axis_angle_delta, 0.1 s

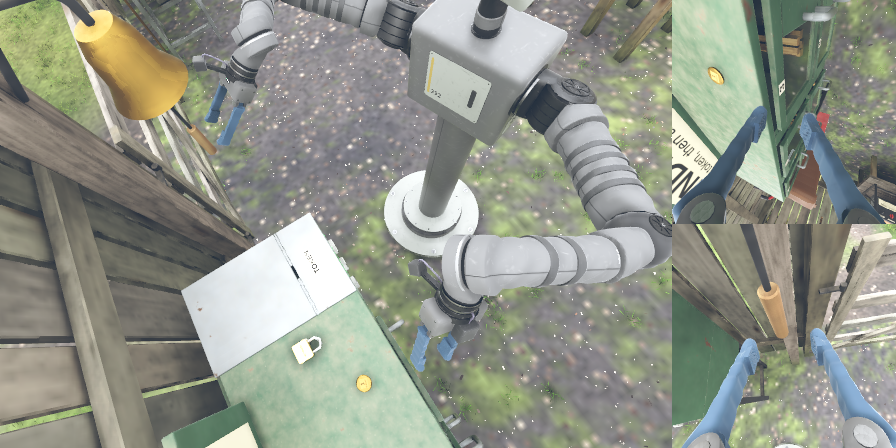R 607 -374 1258, 71 -21 -67, -29 -96 0, 70. L 672 357 1243, 51 22 -83, -81 45 -38, 46. Camera 702 278 1942, -14 -32 -94, -67 72 -15

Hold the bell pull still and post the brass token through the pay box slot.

right position: 0.0 0.0 0.0; rotation: 0.67 -0.21 0.72 0.1
left position: 7.2 -4.4 2.4; rotation: 0.58 0.09 -0.81 27.8
